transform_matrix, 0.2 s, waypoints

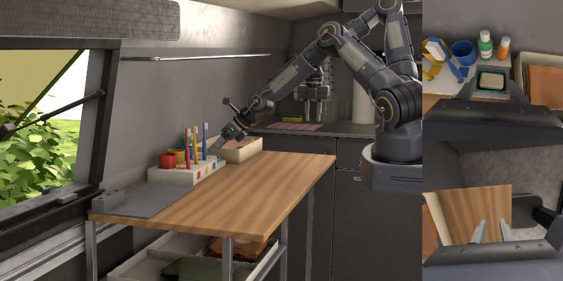R 391 -285 982, 0 0 -100, -100 0 0, 30. L 669 18 900, 71 2 -71, 4 -100 0, 72. Base. Camera 9 1850 1239, 34 -93 -16, -94 -35 0
right matrix: 0.002 -1.000 -0.001 0.391 -1.000 -0.002 0.000 -0.285 0.000 0.001 -1.000 0.982; gripper: 0.030
left matrix: 0.707 0.036 0.706 0.669 0.027 -0.999 0.024 0.018 0.707 0.003 -0.707 0.900; gripper: 0.072
base: 0.000 0.000 0.000

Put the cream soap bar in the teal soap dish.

right matrix: 0.002 -1.000 -0.002 0.391 -1.000 -0.002 0.001 -0.285 -0.001 0.002 -1.000 0.982; gripper: 0.045
left matrix: 0.707 0.037 0.706 0.645 0.028 -0.999 0.024 0.017 0.706 0.003 -0.708 0.922; gripper: 0.076
